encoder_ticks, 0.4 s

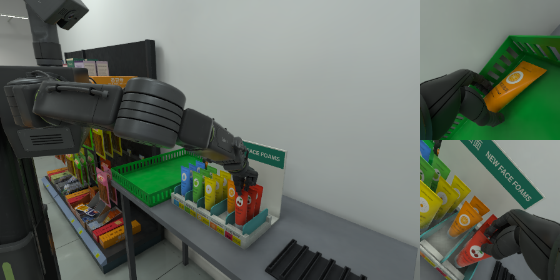R joints 95 51 -120 96 74 -24 23, 575 -206 169, 4 4 -100, 84 54 6, 3, tips 12 29 104, 20 45 105, 4 42 105, -9 36 47, -18 35 43. L joints 49 34 -68 54 11 -47 70, 660 357 27, 12 20 -97, -90 -38 -19, 44, tips 13 -11 105, 19 -68 106, 6 -67 105, -9 -34 55, -18 -33 50. Torso joints 829. Base. Camera 253 -796 535, 32 90 -28, 94 -33 1
3125,2633,681,3139,2892,1774,2313,3,12,29,104,20,45,105,4,42,105,-9,36,47,-18,35,43,2608,2431,1272,2665,2175,1517,2845,44,13,-11,105,19,-68,106,6,-67,105,-9,-34,55,-18,-33,50,829,0,0,2048

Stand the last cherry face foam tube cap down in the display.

3115,2629,677,3121,2943,1794,2253,0,13,42,100,19,42,104,4,34,101,-9,36,47,-18,35,43,2608,2431,1273,2665,2175,1517,2845,44,13,-11,105,19,-68,106,5,-67,106,-9,-34,55,-18,-33,50,829,0,0,2048
